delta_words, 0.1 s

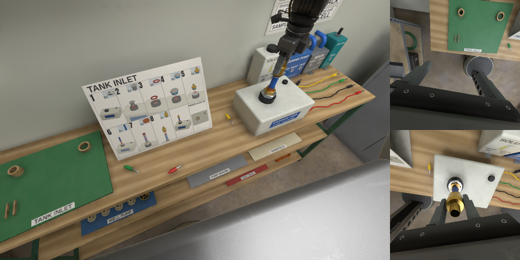R 304 381 538, 0 100 0, 69 0 72, 38. L -600 261 60, 0 100 0, 95 0 30, 110. Base. Camera 642, 0 82 57, 100 0 0

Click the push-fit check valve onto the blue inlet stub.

R down 10 tipaway 0 close 9 L away 1 tipaway 0
